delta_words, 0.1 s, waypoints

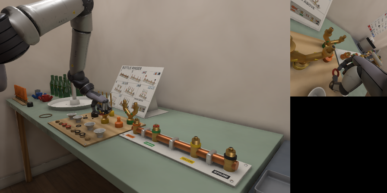R -194 251 825, 0 100 2, 99 0 -14, 10, tips 15 23 91, 15 53 92, 6 37 56, -8 35 49. Base. Camera 318, 0 20 98, 100 1 0

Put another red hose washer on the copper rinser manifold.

R right 64 up 12 near 34 tipaway 1 ccw 19 close 10t500503499i501496498m500500500r500500500 B501501500
